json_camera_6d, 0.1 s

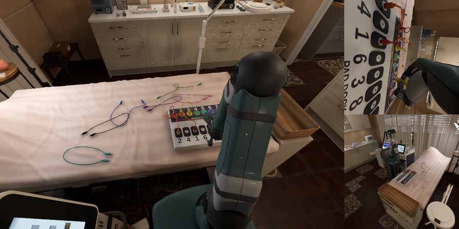R 244 33 860, 61 10 78, -58 -62 53, 0, tips 19 37 106, 18 57 107, 7 45 63. Base. Head -12 49. Camera 798, 0 -66 -75
{"arm": {"position": [0.244, 0.033, 0.860], "rotation": [-0.537, 0.780, 0.321, -0.579, -0.618, 0.532], "gripper": 0.000, "thumb": [0.019, 0.037, 0.106], "index": [0.018, 0.057, 0.107], "middle": [0.007, 0.045, 0.063]}, "base": [0.000, 0.000, 0.000], "head": [-0.214, 0.854]}

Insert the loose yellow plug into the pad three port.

{"arm": {"position": [0.253, 0.050, 0.873], "rotation": [-0.532, 0.778, 0.335, -0.571, -0.622, 0.536], "gripper": 0.000, "thumb": [0.020, 0.054, 0.094], "index": [0.022, 0.041, 0.097], "middle": [0.007, 0.045, 0.062]}, "base": [0.000, 0.000, 0.000], "head": [-0.214, 0.854]}
